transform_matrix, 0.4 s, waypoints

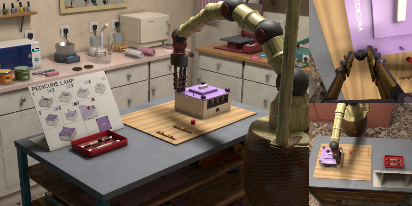R 744 -192 139, 1 -1 -100, -97 23 -1, 35. Base. Camera -692 1731 844, 61 -73 -31, -77 -64 0
matrix: -0.229 -0.973 0.008 0.744 -0.973 0.229 -0.009 -0.192 0.007 -0.010 -1.000 0.139; gripper: 0.035
base: 0.000 0.000 0.000

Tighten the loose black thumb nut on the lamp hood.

matrix: 0.587 -0.810 0.008 0.744 -0.810 -0.587 -0.002 -0.192 0.006 -0.005 -1.000 0.140
